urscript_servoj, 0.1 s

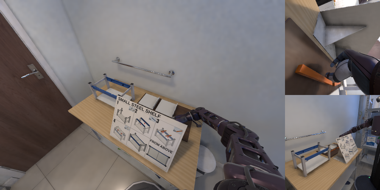R joints 43 54 -69 48 146 -74 -155, 465 -303 37, 43 39 -81, -35 90 24, 10, tips 13 23 105, 13 55 105, 6 37 62, -8 34 55, -18 33 50. Torso joints 736. Base. Camera 133 -19 663, 73 -13 -67, -18 -98 0
servoj([0.7556, 0.9369, -1.2080, 0.8457, 2.5405, -1.2970, -2.6985])
rq_move(222)
set_thumb([0.013, 0.023, 0.105])
set_index([0.013, 0.055, 0.105])
set_middle([0.006, 0.037, 0.062])
set_ring([-0.008, 0.034, 0.055])
set_little([-0.018, 0.033, 0.050])
set_torso([0.736])
set_base([0.000, 0.000, 0.0000])

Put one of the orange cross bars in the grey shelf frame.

servoj([0.7896, 0.9586, -1.2235, 0.8836, 2.4853, -1.2853, -2.6838])
set_thumb([0.012, 0.023, 0.105])
set_index([0.012, 0.056, 0.105])
